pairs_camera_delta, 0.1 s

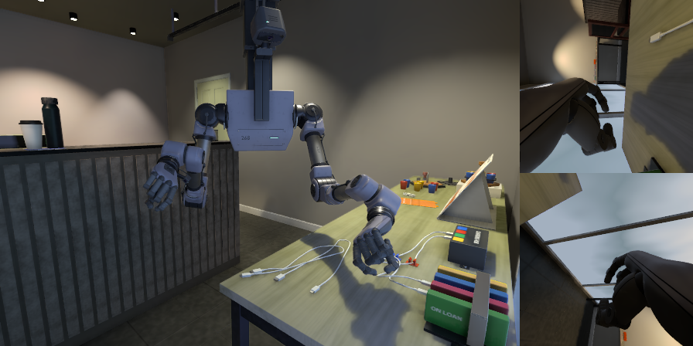R -288 96 694, -44 81 -39, 61 -5 -79, 16, tips 15 25 108, 23 68 109, 5 44 74, -11 40 66, -27 38 59. L 275 226 586, 17 76 -63, 92 10 37, 11, tips 15 -28 108, 22 -65 109, 5 -43 74, -11 -40 66, -27 -38 60. Base. Camera 1239, 0 -99 -16

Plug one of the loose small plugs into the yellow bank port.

R: position x=+0 y=+0 z=+0 grip=-1 thumb thumb_x=+0 thumb_y=+0 thumb_z=+0 index index_x=+0 index_y=+0 index_z=+0 middle middle_x=+0 middle_y=-1 middle_z=+0 ring ring_x=+0 ring_y=+0 ring_z=+0 little little_x=+0 little_y=+0 little_z=+0 | L: position x=-4 y=+0 z=+3 rotation rx=+0.0 ry=+1.5 rz=+0.2 grip=+1 thumb thumb_x=+0 thumb_y=+1 thumb_z=+0 index index_x=+0 index_y=-2 index_z=+0 middle middle_x=+0 middle_y=+0 middle_z=+0 ring ring_x=+0 ring_y=-1 ring_z=+0 little little_x=+0 little_y=+0 little_z=+0 | base forward=+0 left=+0 turn_left=+0.0
